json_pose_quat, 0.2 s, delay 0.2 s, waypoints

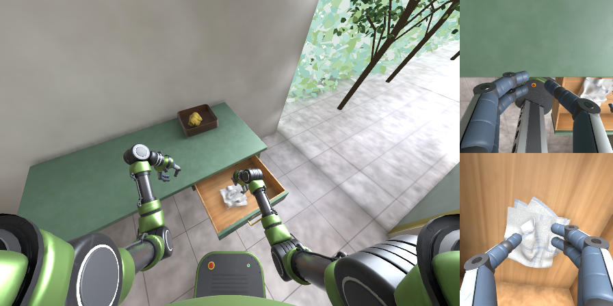R 526 -58 760, 0 0 -100, -70 -71 0, 43, tips 0 -31 146, 12 30 147, -12 30 147. L 511 308 921, 0 0 -100, 42 -91 0, 23, tips 0 21 145, 12 -19 147, -12 -19 147. Base. Head 0 52. Camera 108 1 1636, 62 0 -79, 0 -100 0
{"right": {"position": [0.526, -0.058, 0.760], "rotation": [0.002, 0.925, -0.379, 0.000], "gripper": 0.043, "thumb": [0.000, -0.031, 0.146], "index": [0.012, 0.030, 0.147], "middle": [-0.012, 0.030, 0.147]}, "left": {"position": [0.511, 0.308, 0.921], "rotation": [0.001, 0.977, 0.213, -0.002], "gripper": 0.023, "thumb": [0.000, 0.021, 0.145], "index": [0.012, -0.019, 0.147], "middle": [-0.012, -0.019, 0.147]}, "base": [0.000, 0.000, 0.000], "head": [0.001, 0.906]}

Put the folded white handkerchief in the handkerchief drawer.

{"right": {"position": [0.536, -0.053, 0.740], "rotation": [0.002, 0.903, -0.430, 0.000], "gripper": 0.033, "thumb": [0.000, -0.026, 0.146], "index": [0.012, 0.025, 0.147], "middle": [-0.012, 0.024, 0.147]}, "left": {"position": [0.511, 0.308, 0.922], "thumb": [0.000, 0.020, 0.146], "index": [0.012, -0.020, 0.147], "middle": [-0.012, -0.020, 0.147]}, "base": [0.000, -0.001, -0.001]}
